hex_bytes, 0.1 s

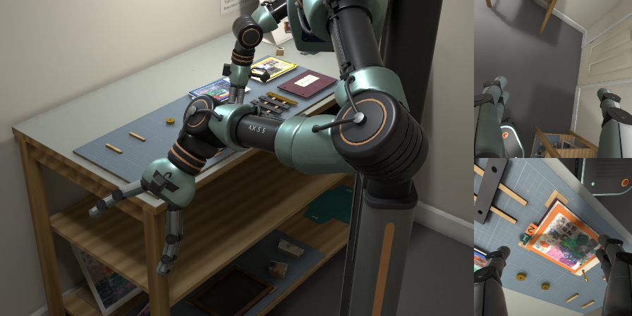R -2 935 1743, -16 99 -1, -1 -1 -100, 126, tips 0 -73 145, 12 72 146, -12 72 146. L -165 726 908, -56 77 -29, -79 -40 47, 126, tips 0 75 145, 12 -74 147, -12 -74 147. Base. Camera 1008, 1 53 85, 100 -1 0

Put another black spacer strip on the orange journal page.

83278E7F27E67D2A4C000800800800800800800800800800800800800800800800000800800800800800800800800800800800800
